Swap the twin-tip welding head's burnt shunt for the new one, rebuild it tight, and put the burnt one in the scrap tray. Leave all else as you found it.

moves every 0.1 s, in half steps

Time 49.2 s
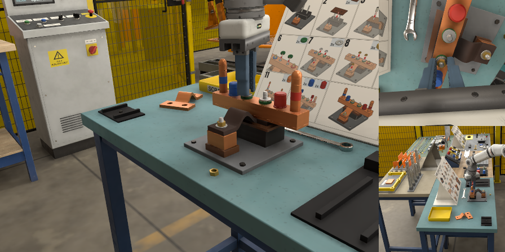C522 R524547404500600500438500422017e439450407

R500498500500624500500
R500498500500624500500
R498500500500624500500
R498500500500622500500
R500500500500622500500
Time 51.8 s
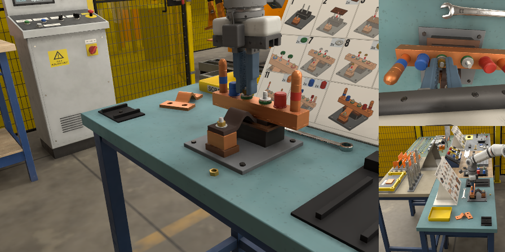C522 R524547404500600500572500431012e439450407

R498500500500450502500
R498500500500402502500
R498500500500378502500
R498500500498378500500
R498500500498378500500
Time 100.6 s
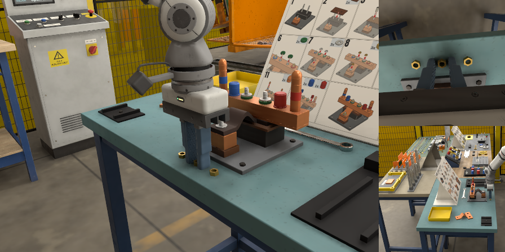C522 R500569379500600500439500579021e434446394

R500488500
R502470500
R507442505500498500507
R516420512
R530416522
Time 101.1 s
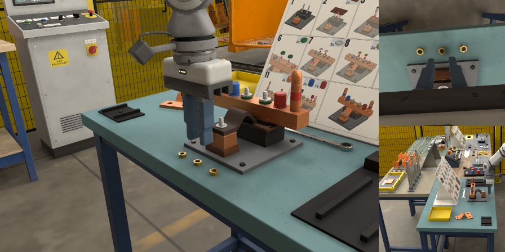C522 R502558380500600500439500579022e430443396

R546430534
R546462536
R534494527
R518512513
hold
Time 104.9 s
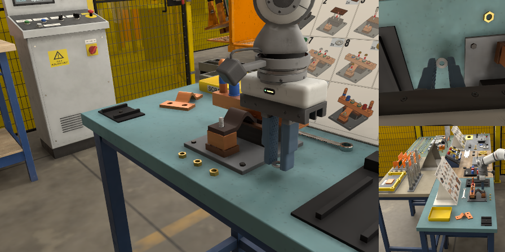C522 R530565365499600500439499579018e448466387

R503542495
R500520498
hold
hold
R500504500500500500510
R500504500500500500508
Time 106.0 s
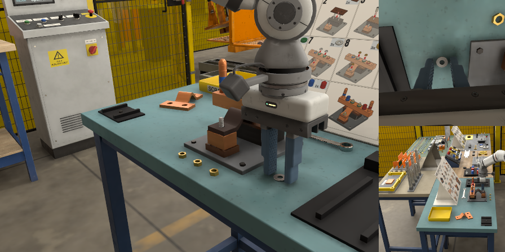C522 R530567364500600500436500577027e449468387

R490418514500438500500
R482404531500414500500
R473406549498402500500
R474418571498398500500
R483436590500396502500
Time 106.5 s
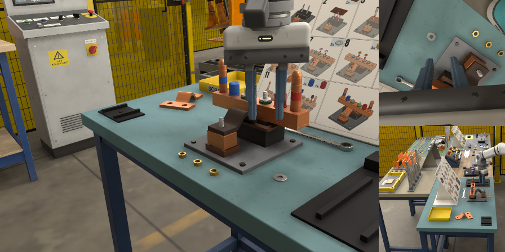C522 R526545374501600500401501515027e440454393

R502458597500398502500
R525482595500404500500
R534502578500420500500
R528520548500444502500
R515522522500470500500
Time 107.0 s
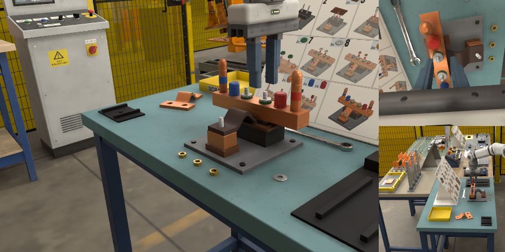C522 R530541395500600500418500443027e442454403

hold
hold
R500498500500500500500
hold
hold
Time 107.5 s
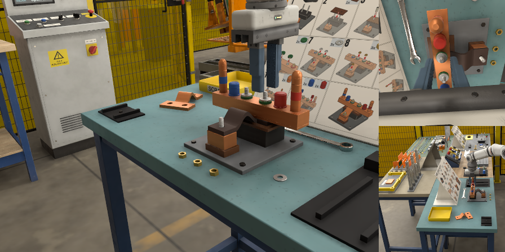C522 R531543396500600500421500439027e443455403

R500516500
R500530500
R500528500
R500514500
R500506498
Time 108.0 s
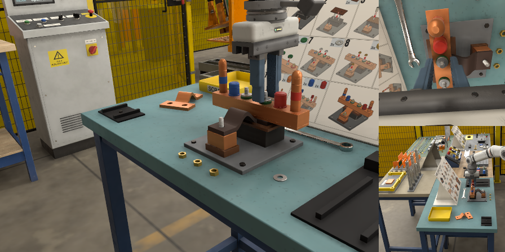C522 R531547396500600500421500439027e444456403

R500508498
R500508500
R500506500
hold
R500502500500500500473
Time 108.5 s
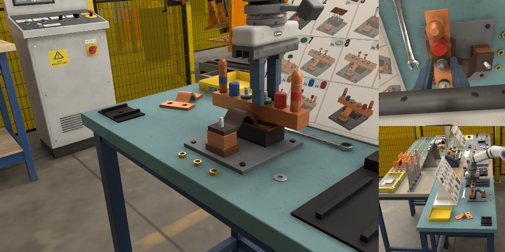C522 R531549395500600500421500439027e444457403

hold
hold
hold
hold
hold
R500488500
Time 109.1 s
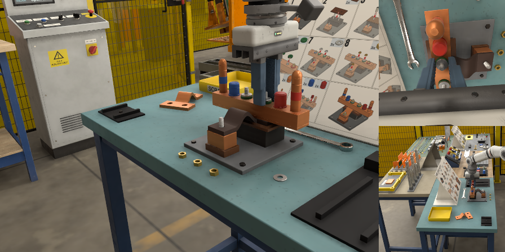C522 R531549395500600500421500439021e444457403

R500474500
R498464500
R494464501
R473466506
R445470512
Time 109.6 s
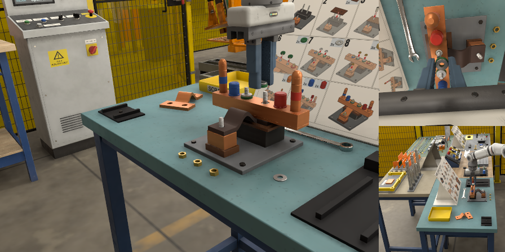C522 R528541396500600500421500439021e441453404

R416482519
R400496521
R396512522
R398524521
R402540521
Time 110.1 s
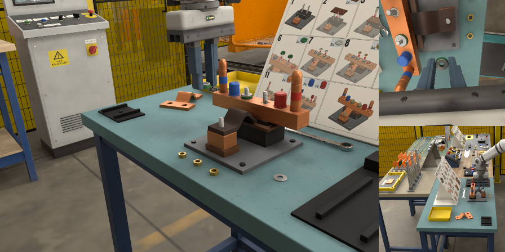C522 R505542401500600500421500439021e424437406

R410552522
R422568518
R435580514
R457584509
R475578506
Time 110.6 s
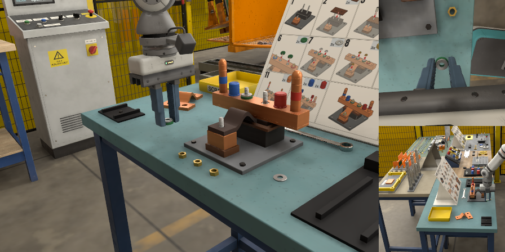C522 R486561405500600500421500439021e421435408

R488562504
R496542501
R500520500
hold
hold
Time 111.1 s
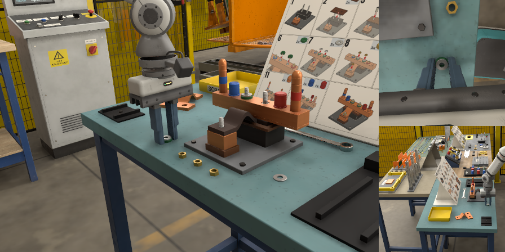C522 R485569405500600500421500439021e426438408

R500504500502500500510
R500504500502500500508
R500504500500500500500
hold
hold
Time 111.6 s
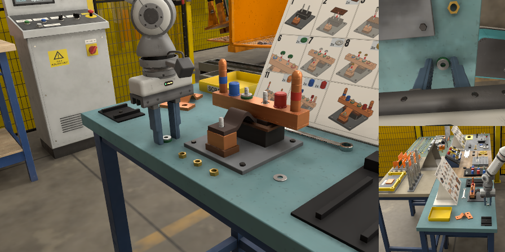C522 R486569406500600500421500439028e426438408

hold
R498494498
R497478496
R503452495500500500497
R511428494
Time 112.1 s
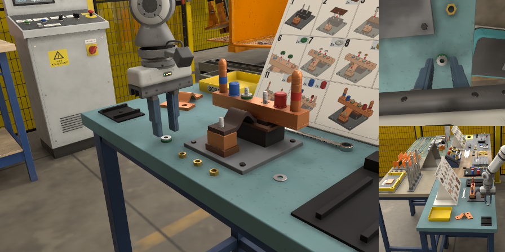C522 R486564405500600500421500439026e423436408

R527416490
R544414485
R564422482
R578436482
R589452489
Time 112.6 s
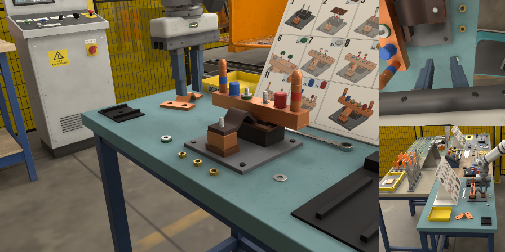C522 R498544402500600500421500439026e420434407

R597466498
R598482505
R593496514
R575510515
R546520513
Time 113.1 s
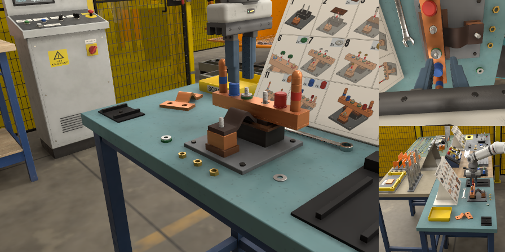C522 R523541404499600500421500439026e435446407

R521520505
hold
R500502500
hold
hold
R500516502
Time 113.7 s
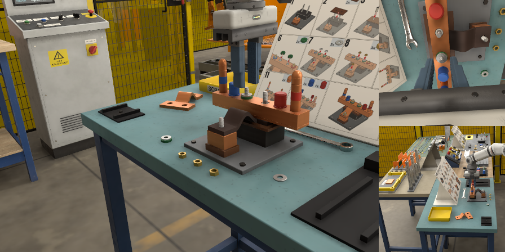C522 R524543404500600500421500439026e438449407

R500530502
R498528500
R500514500
R500506500
R500508500
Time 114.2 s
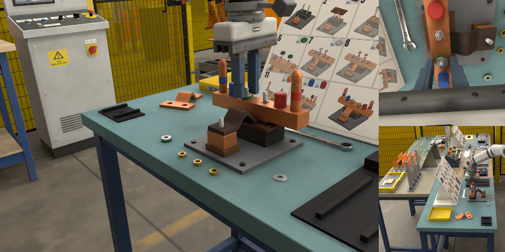C522 R524548404500600500421500439026e439451407

R500508500
R498506500
hold
R500502500500500500474
hold
hold
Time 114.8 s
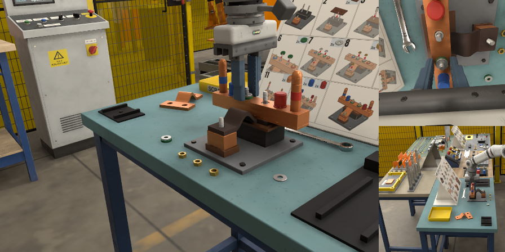C522 R524549404500600500421500439022e440451407

hold
hold
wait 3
R500490500
R500476500
R500464500
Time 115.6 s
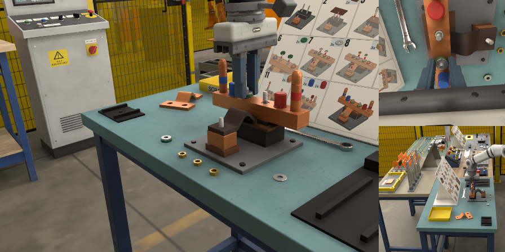C522 R524547404500600500421500439021e439450407

R499462496
R498468476
R497474452
R496486422
R496498404
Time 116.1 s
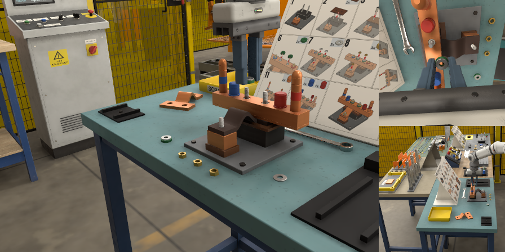C522 R524540398500600500421500439021e437448403

R494514394
R494526394
R495538398
R498548403
R497564415
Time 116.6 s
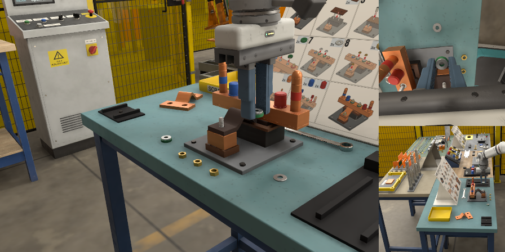C522 R522547369500600501421500439021e439453391

R498578432
R497584454
R498578472
R498562488
R499542496
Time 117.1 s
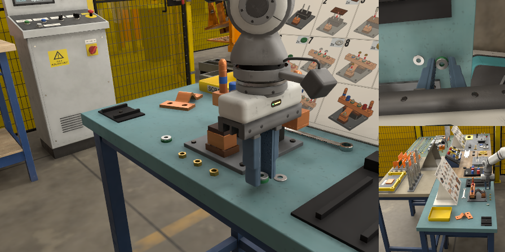C522 R522566358500600501421500439021e445463384

R500520500
hold
hold
R500504500500500500510
R500504500500500500508
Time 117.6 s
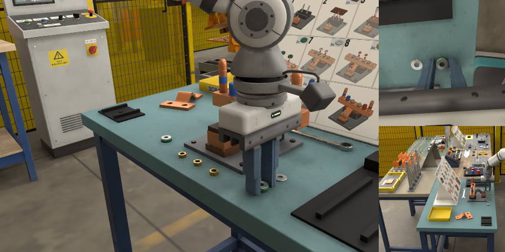C522 R522569358500600500421500439026e445464383

hold
hold
R498492500
R500474500
R499446506500500500515
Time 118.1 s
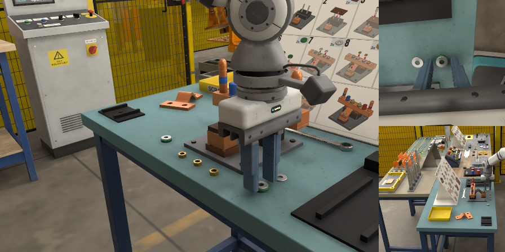C522 R522566358500600500421500439029e445463384

R497420519
R494410539
R489412560
R492426578500500500500
R498440593
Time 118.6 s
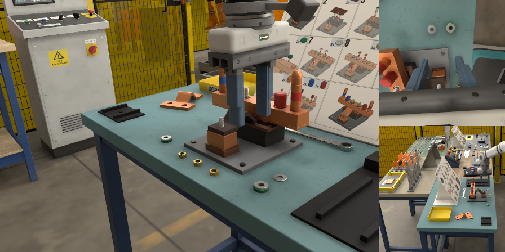C522 R520545372500600500421500439044e437451391

R507460602
R518474606
R528492603
R532508592
R528522567
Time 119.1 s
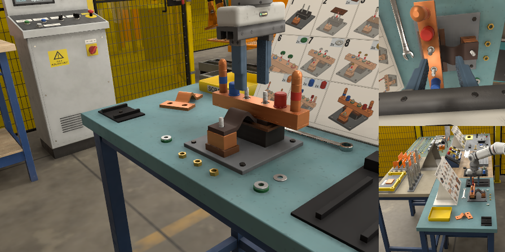C522 R526542397500600500421500439044e438450403

R518530536
R506526511
R500514502
hold
hold
R500514500500500500496
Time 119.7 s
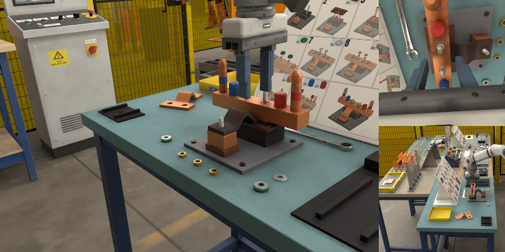C522 R527546400500600500421500439044e441453405

R500526500
R500532502
R500524500
R500512500
hold
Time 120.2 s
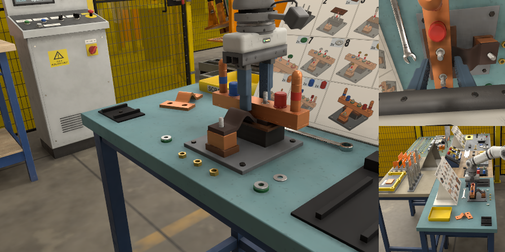C522 R527552400500600500421500439040e443455405

hold
R500498500500500500460
hold
R500500500
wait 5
R500486500
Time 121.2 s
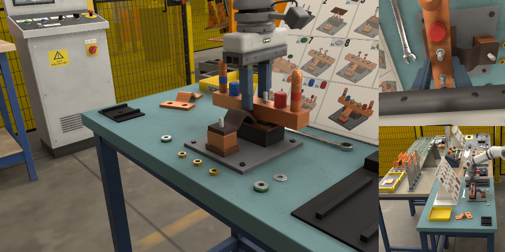C522 R527552400500600500421500439032e443455405

R500472500
R500456500
R500444500
R498434500
R498440500
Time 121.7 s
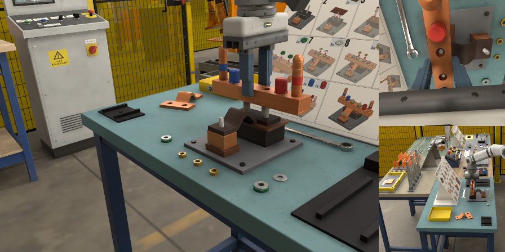C522 R528544400499600500421499439032e441452405

R498444500500500498500
R494450503500504498500
R485454519500516498500
R473458538500528500500
R462470556500534500500
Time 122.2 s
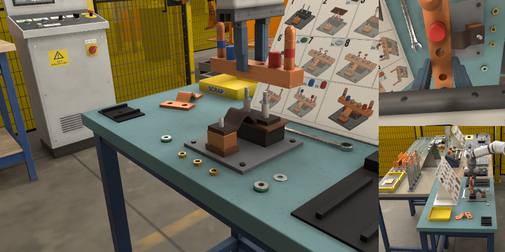C522 R526535402500600500416500445032e436447407

R459484561500536500500
R457498561502536500500
R456504559502536500500
R460510559500536500500
R460518557500536500500
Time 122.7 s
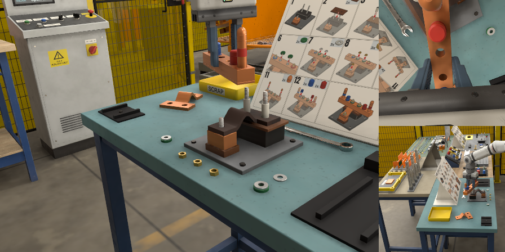C522 R515537419500600500402500479032e429441414

R463526552500536500500
R467534548502536500500
R470542543502536500500
R475550534500536500500
R480554525500536500500
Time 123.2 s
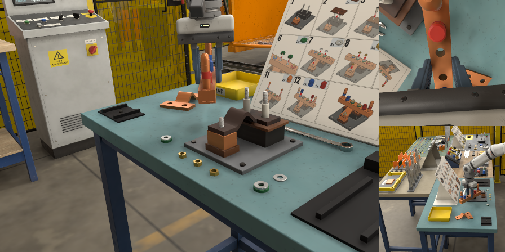C522 R507549431500600500401500512032e428441419

R485556519500536500500
R490552512500532500500
R493546507500528500500
R496530503502516500500
R496516501
